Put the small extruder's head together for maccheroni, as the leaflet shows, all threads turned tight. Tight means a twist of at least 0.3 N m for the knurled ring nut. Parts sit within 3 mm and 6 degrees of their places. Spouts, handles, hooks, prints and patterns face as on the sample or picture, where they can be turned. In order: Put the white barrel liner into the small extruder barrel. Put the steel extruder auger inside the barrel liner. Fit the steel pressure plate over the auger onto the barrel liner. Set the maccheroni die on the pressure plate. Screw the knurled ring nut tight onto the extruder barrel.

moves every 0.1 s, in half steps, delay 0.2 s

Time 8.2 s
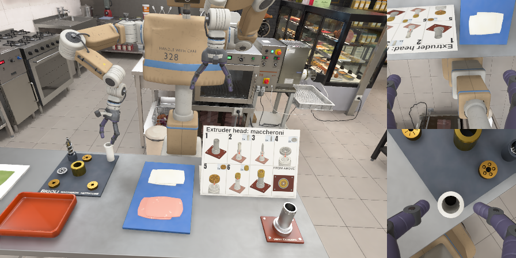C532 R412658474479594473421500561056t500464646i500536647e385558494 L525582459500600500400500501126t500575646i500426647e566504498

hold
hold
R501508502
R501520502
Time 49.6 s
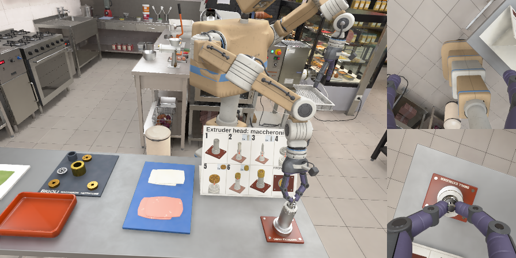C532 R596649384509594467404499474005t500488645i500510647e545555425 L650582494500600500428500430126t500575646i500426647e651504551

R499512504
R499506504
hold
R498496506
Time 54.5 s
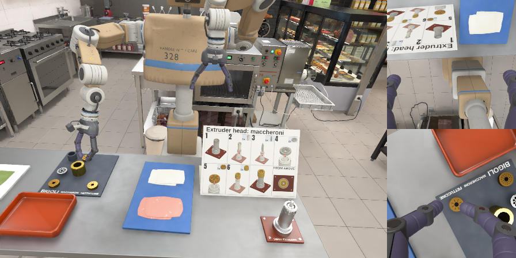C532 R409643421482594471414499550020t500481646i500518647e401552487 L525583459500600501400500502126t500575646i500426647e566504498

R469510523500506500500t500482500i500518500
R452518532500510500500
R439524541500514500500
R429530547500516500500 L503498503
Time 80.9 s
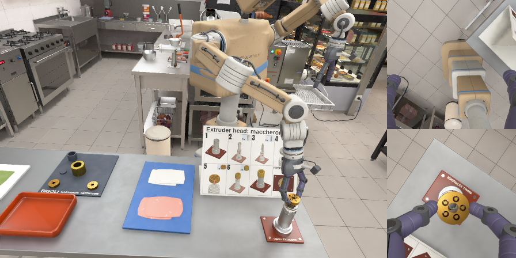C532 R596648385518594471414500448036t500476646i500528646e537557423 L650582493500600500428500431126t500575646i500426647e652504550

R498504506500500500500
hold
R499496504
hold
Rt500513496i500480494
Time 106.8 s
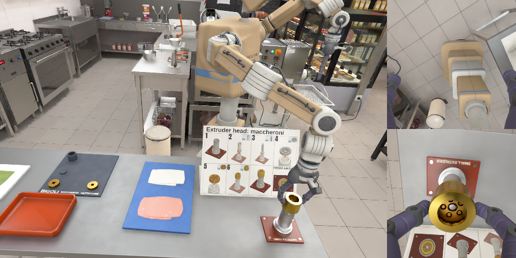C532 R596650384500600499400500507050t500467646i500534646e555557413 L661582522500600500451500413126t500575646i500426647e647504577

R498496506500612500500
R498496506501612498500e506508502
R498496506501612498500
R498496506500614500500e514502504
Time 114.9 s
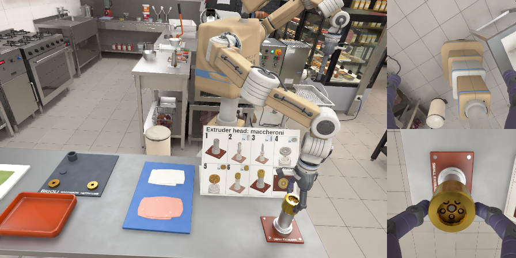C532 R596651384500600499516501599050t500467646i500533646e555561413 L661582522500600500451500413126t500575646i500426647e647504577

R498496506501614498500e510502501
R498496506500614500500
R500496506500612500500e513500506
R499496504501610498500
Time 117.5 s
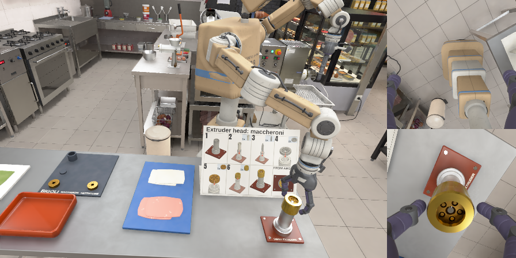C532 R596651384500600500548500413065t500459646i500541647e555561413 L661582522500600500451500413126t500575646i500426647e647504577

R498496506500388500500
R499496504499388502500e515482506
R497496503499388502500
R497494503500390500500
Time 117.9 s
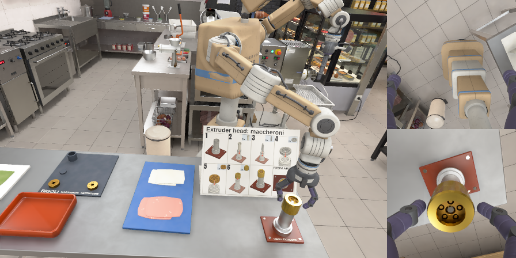C532 R596651384501600499597499476065t500459646i500541647e555559413 L661582522500600500451500413126t500575646i500426647e647504577

R498494506500388500500
R499496504498388501500e511500505
R499496504498390501500
R496498505500388500500e506506502
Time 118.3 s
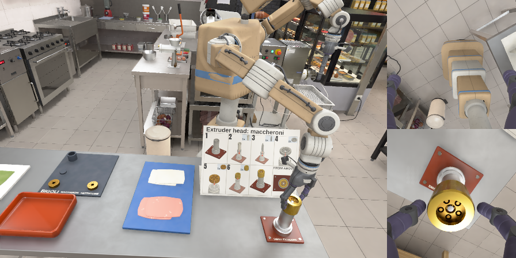C532 R596651384500600500583500555065t500459646i500541647e556555413 L661582522500600500451500413126t500575646i500426647e646505577

R498496506500390500500
R497496503499388502500e511504505
R499496504499390502500
R498496506500390500500e508506502
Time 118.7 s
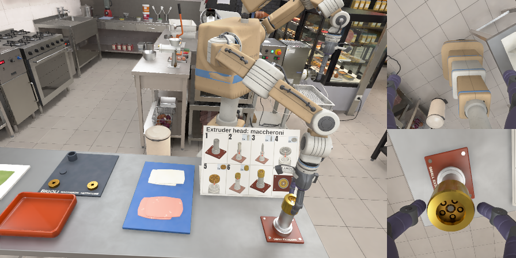C532 R596651384500600500516500599065t500459646i500541647e556555413 L661582522500600500451500413126t500575646i500426647e647504577

R499494504498388499500
R495498503498390499500e504506499
R499496504500390500500
R497496503499390502500e509510505
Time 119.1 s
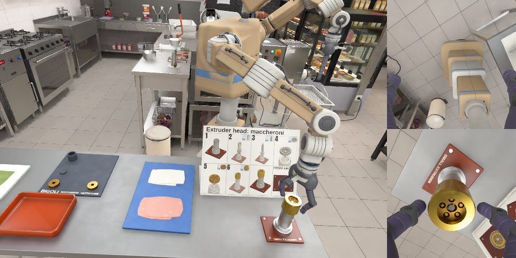C532 R596651384500600500448500585065t500459646i500541647e556554413 L661582522500600500451500413126t500575646i500426647e647504577

R499496504498388501500
R496496505500388500500e506504502
R498494506500388500500
R499496504500390500500e510508503
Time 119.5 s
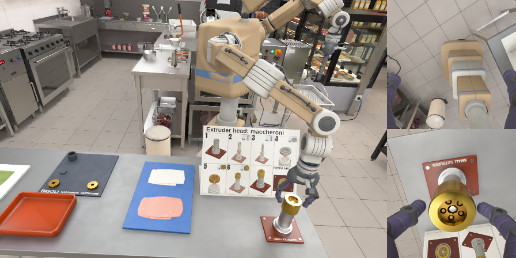C532 R596652384500600499401500510065t500459646i500541647e556555413 L661582522500600500451500413126t500575646i500426647e647504577

R499496504498390499500
R496498505499394502500
R499496504500434500500
R499496504500476500500
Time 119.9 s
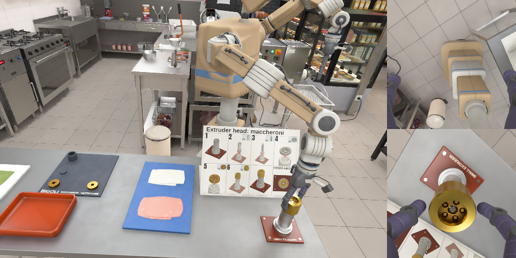C532 R596651384501600499425500434065t500459646i500541647e556555413 L661582522500600500451500413126t500575646i500426647e647504577

hold
hold
Rt500505500i500495500
R497496503498504499500
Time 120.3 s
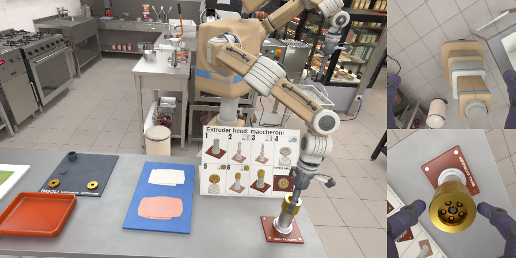C532 R596651384500600500448500415065t500459646i500541647e557554413 L661582522500600500451500413126t500575646i500426647e647504577

R497496503498508499500t500505500i500495500
R499496504500518500500t500505500i500495500
R499496504500554500500t500505500i500495500
R499496504501590498500t500502500i500495500
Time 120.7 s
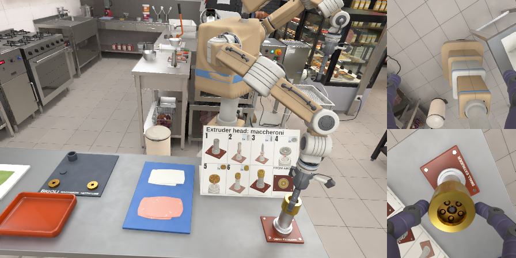C532 R596651384500600499444499417056t500464646i500536647e556553413 L661582522500600500451500413126t500575646i500426647e647504577

R496496505501610498500t500511497i500482495
R496496505500612500500t500524493i500464488
R498498506500612500500t500534487i500452478
R498496508500614500500
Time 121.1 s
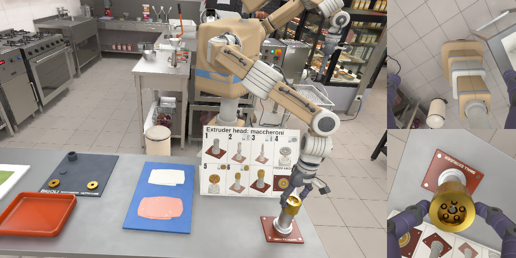C532 R596651384501600499405500468051t500466646i500534647e555556413 L661582522500600500451500413126t500575646i500426647e647504577

R498496508501610498500t500533487i500452478
R498496508501610498500
R500496508501610498500
R500496508501610498500
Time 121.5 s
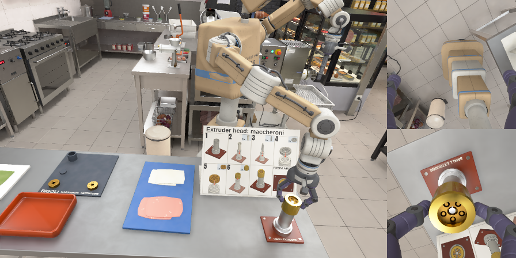C532 R596652383500600499413501549049t500468646i500533646e555560413 L661582522500600500451500413126t500575646i500426647e647504577

R500494508501612498500e512506503
R502494507501612498500e514498504
R502496507501610498500
R502494507501610498500e510500503
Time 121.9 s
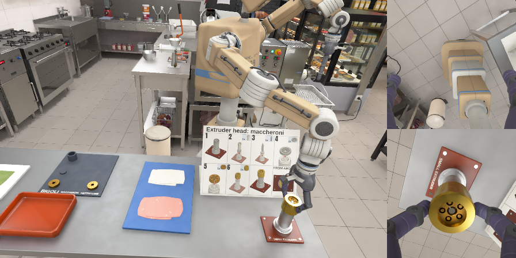C532 R595652384500600499478501598049t500468646i500533646e554562413 L661582522500600500451500413126t500575646i500426647e647504577

R503494505501612498500
R503494505500612500500e512502508
R503494505500614500500e512500508
R503494503499614498500
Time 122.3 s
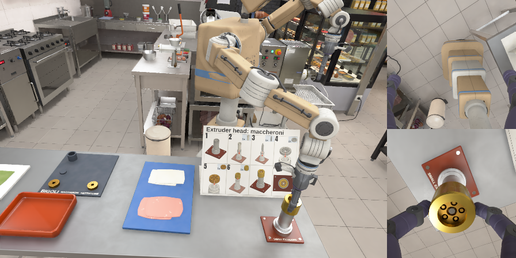C532 R595652384500600500556500583049t500468646i500533646e555562413 L661582522500600500451500413126t500575646i500426647e647504577

R503494503499612498500e508502502
R501494502499612498500
R501494502501612498500e512500501
R502494501501612498500
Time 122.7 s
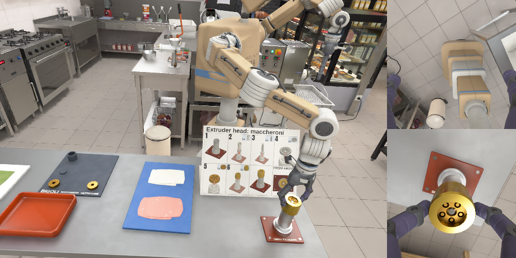C532 R596652384500600500599500515049t500468646i500533646e555562413 L661582522500600500451500413126t500575646i500426647e647504577

R502494501498614499500e511496505
R499494502498614499500
R499494502499612498500e506500500
R498494501499614498500
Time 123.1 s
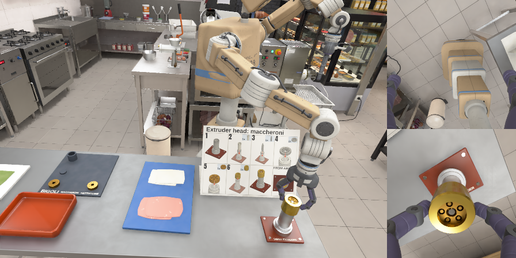C532 R596652384500600500578500438049t500468646i500533646e555563413 L661582522500600500451500413126t500575646i500426647e647504577

R498494501501612498500
R498494501500606500500
R497494503498564499500
R497494503498526499500
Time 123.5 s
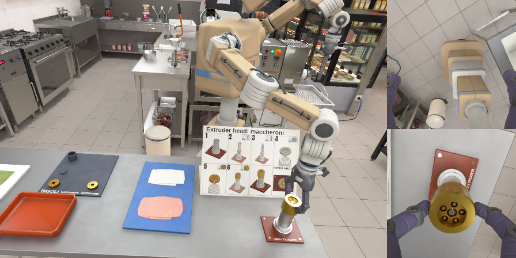C532 R596652384500600500507500400049t500468646i500533646e555564413 L661582522500600500451500413126t500575646i500426647e647504577

hold
hold
Rt500526492i500462486
R495494503500496500500t500509498i500486497
R495494503500490500500t500499500i500501500
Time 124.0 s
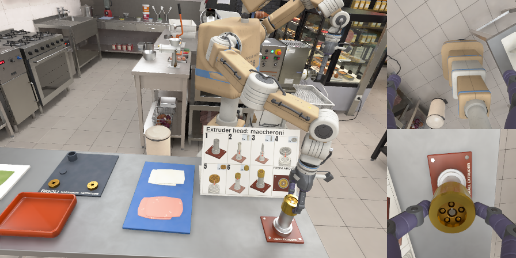C532 R596652384500600500487500401049t500468646i500533646e555565414 L661582522500600500451500413126t500575646i500426647e647504577

R496494505498478499500t500497500i500503500
R496494505498448499500t500496500i500505500
R496496505499420502500t500494500i500507500e514486504
R499496504499404502500i500505500
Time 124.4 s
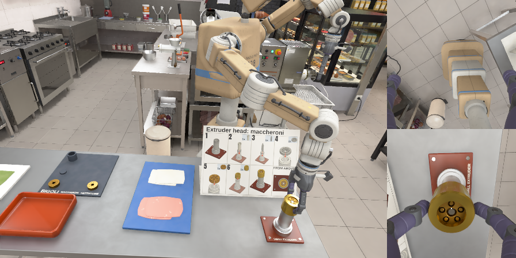C532 R596652384501600499495500400054t500465646i500535647e555565413 L661582522500600500451500413126t500575646i500426647e647504577

R501494504500404500500t500497500
R498496506500402500500
R496496505500402500500
R496496505500400500500
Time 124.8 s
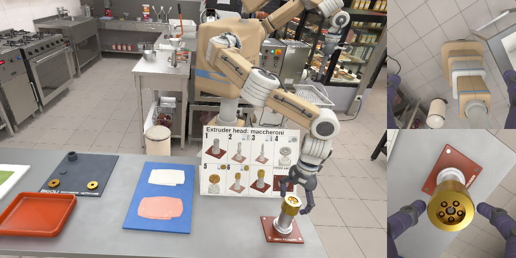C532 R596652384500600500556499417065t500459646i500541647e555562413 L661582522500600500451500413126t500575646i500426647e647504577

R499496504498410499500
R498496506498442501500
hold
R496496505500498500500
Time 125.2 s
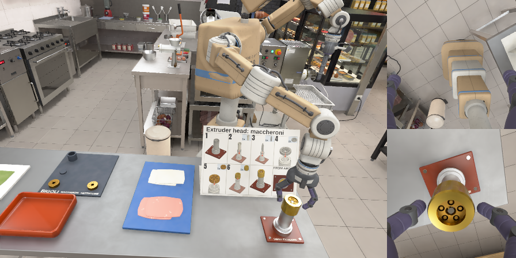C532 R596652384501600500596499473065t500459646i500541647e555560413 L661582522500600500451500413126t500575646i500426647e647504577

hold
hold
Rt500505500i500495500
R499496504500502500500
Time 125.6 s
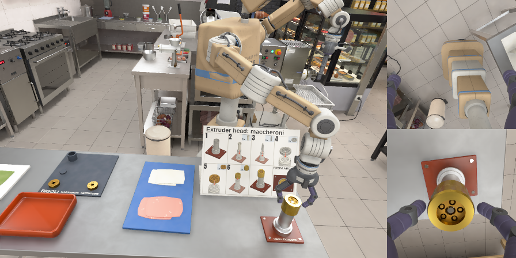C532 R596652384500600499598499482065t500459646i500541647e555559413 L661582522500600500451500413126t500575646i500426647e647504577

Rt500505500i500495500
R498496506500504500500t500505500i500495500
Rt500500501i500495500
R499496504500502500500t500499500i500495500
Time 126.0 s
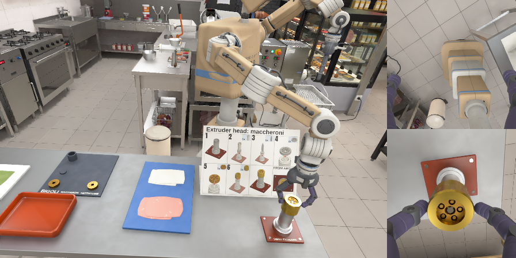C532 R596652384500600499598499481057t500463646i500537647e555560413 L661582522500600500451500413126t500575646i500426647e647504577

R499496504500506500500t500506499i500492499
R496496505500516500500t500520495i500475493
R496496505500544500500t500532490i500460484
R499496504500570500500t500534487i500455479
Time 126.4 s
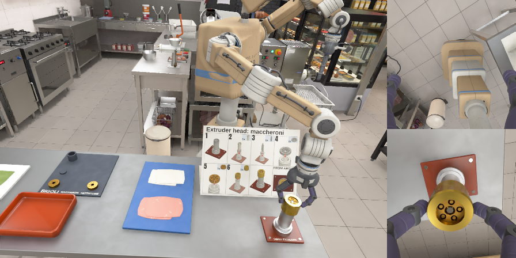C532 R596652384500600500598500479054t500463646i500533647e556560413 L661582522500600500451500413126t500575646i500426647e647504577

R499496504500582500500t500534487i500453478e511506507
R499496504498578499500
R499496504498550499500
hold
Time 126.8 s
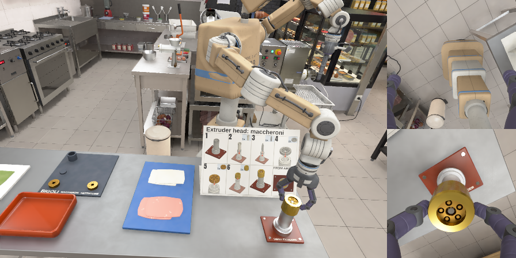C532 R596652384500600500579500439049t500467645i500532646e556561413 L661582522500600500451500413126t500575646i500426647e647504577

hold
hold
R499494504501528498500
R499494504501548498500
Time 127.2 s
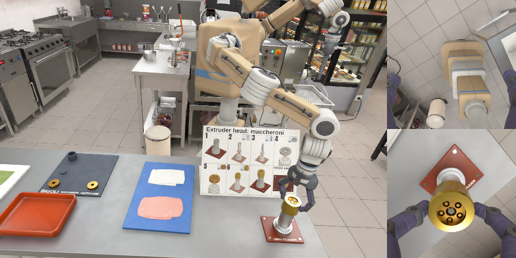C532 R596652384500600499565499424049t500467645i500532646e555562413 L661582522500600500451500413126t500575646i500426647e647504577

R499496504500538500500
hold
hold
hold
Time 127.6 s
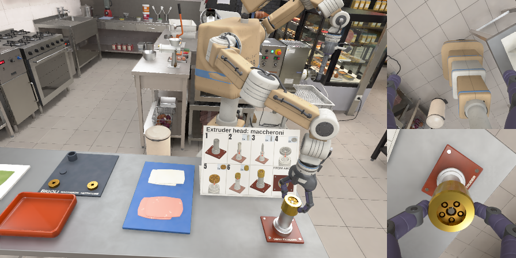C532 R596652384500600500548500412048t500467645i500532646e555562413 L661582522500600500451500413126t500575646i500426647e647504577

Rt500518496i500474493
Rt500500501i500499500
Rt500498500i500502500
Rt500496500i500504500
Rt500491499i500510500
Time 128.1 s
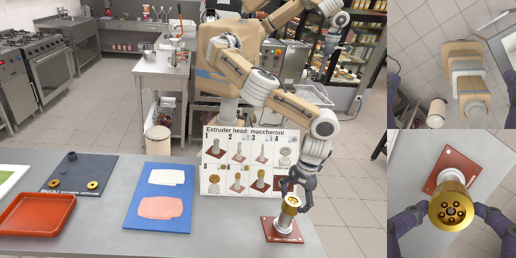C532 R596652384500600499547499412051t500465646i500533647e555562413 L661582522500600500451500413126t500575646i500426647e647504577

Rt500489500i500511500
R496496505t500493500i500508500
Rt500498500
Rt500501500
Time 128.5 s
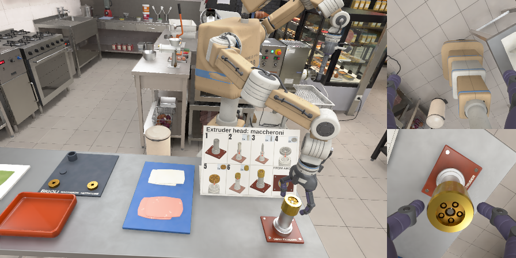C532 R596652384500600499546499411071t500455646i500542647e555562413 L661582522500600500451500413126t500575646i500426647e647504577

hold
R496484505
R498460506e501474498
R497436512e493454494
R494420521e485440494
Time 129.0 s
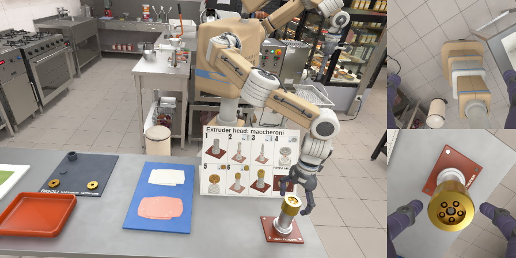C532 R596651384500600499546499411072t500455646i500544647e555562413 L661582522500600500451500413126t500575646i500426647e647504577

R491422541e472442490
R484438566e463448492
R481454576e466458495
R486466567e477464500
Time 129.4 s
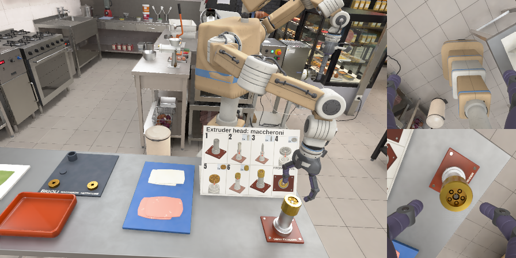C532 R596637388501600499546499411072t500455646i500544647e549550411 L661582522500600500451500413126t500575646i500426647e647504577

R491480547e493478502
R494490521
R498494508
R499498504
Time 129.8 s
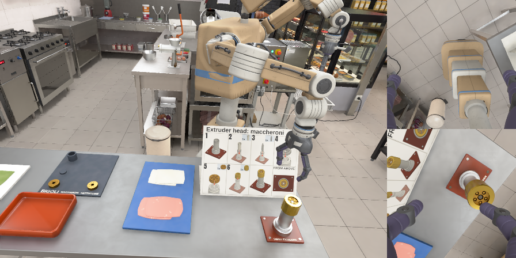C532 R593630401501600499546499411072t500455646i500544647e543543410 L661582522500600500451500413126t500575646i500426647e647504577

hold
hold
hold
hold
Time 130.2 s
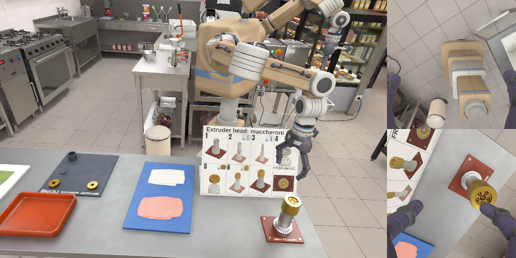C532 R593630401500600499546499411072t500455646i500544647e543543410 L661582522500600500451500413126t500575646i500426647e647504577

hold
hold
hold
hold
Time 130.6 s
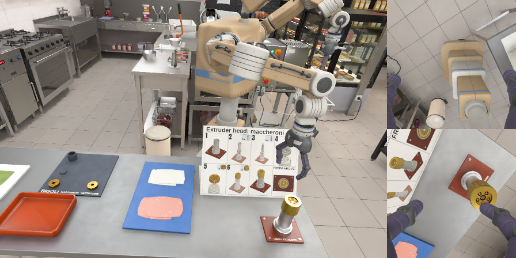C532 R593630401500600500546499411072t500455646i500544647e543543410 L661582522500600500451500413126t500575646i500426647e647504577

hold
hold
hold
hold
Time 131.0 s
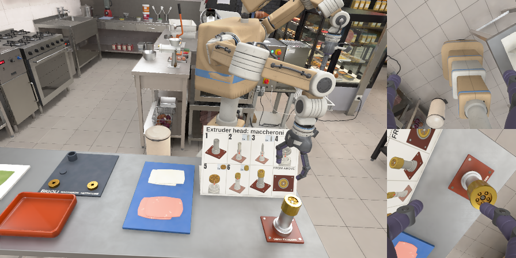C532 R593630401500600500546500411072t500455646i500544647e543543410 L661582522500600500451500413126t500575646i500426647e647504577

done
